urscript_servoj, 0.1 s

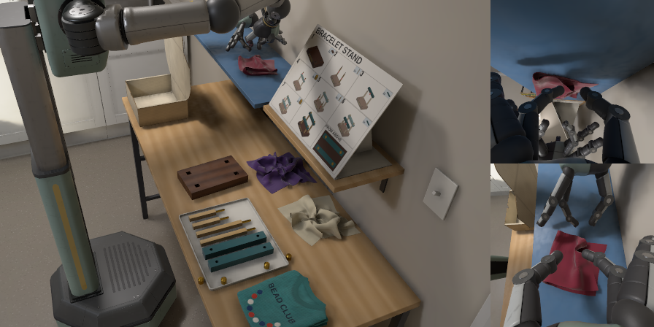R joints 96 17 -96 59 -59 34 141, 683 19 432, 0 63 -78, 100 2 2, 29, tips 0 -24 145, 23 101 131, 0 23 146, -23 102 129. L joints 95 25 -110 50 -49 50 -47, 713 115 374, 1 -67 -74, 100 0 1, 24, tips 0 22 145, 23 -102 129, 0 -20 147, -23 -98 133. Torso joints 934. Base. Camera -4 -1436 1113, 33 72 -61, 92 -39 3
servoj([1.6794, 0.3051, -1.6790, 1.0319, -1.0259, 0.6017, 2.4637]) # right
rq_move(196) # right
set_thumb([0.000, -0.024, 0.145]) # right
set_index([0.023, 0.101, 0.131]) # right
set_middle([0.000, 0.023, 0.146]) # right
set_ring([-0.023, 0.102, 0.129]) # right
servoj([1.6515, 0.4310, -1.9279, 0.8810, -0.8625, 0.8728, -0.8194]) # left
rq_move(206) # left
set_thumb([0.000, 0.022, 0.145]) # left
set_index([0.023, -0.102, 0.129]) # left
set_middle([0.000, -0.020, 0.147]) # left
set_ring([-0.023, -0.098, 0.133]) # left
set_torso([0.934])
set_base([0.000, 0.000, 0.0000])

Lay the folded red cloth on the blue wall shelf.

servoj([1.6699, 0.3024, -1.6814, 1.0259, -1.0203, 0.5989, 2.4583]) # right
rq_move(204) # right
set_thumb([0.000, -0.021, 0.145]) # right
set_index([0.023, 0.103, 0.129]) # right
set_middle([0.000, 0.020, 0.146]) # right
set_ring([-0.023, 0.103, 0.130]) # right
set_ring([-0.023, -0.102, 0.129]) # left
